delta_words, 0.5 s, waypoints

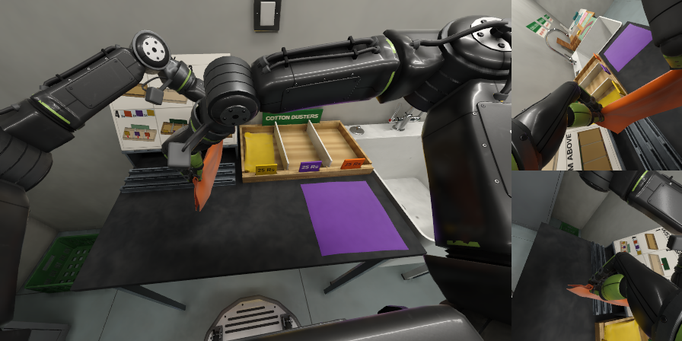R -136 293 257, -1 100 4, -94 -2 33, 0, tips 13 38 126, 23 48 125, 7 51 126, -10 43 56, -22 42 51. L -102 293 444, 3 98 19, -100 4 -6, 0, tips 14 -40 126, 24 -50 126, 7 -52 127, -10 -43 56, -22 -42 51. Base. Head -8 47. Camera 508, 0 73 68, 100 0 0

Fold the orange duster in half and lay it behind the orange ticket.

R right 1 up 1 near 1 tipaway 0 open 1t503523491i497490496m499490495r500500500l500500500 L right 1 up 1 near 1 tipaway 0t503476492i497510496m498512494r500500500l500500500 B562398334
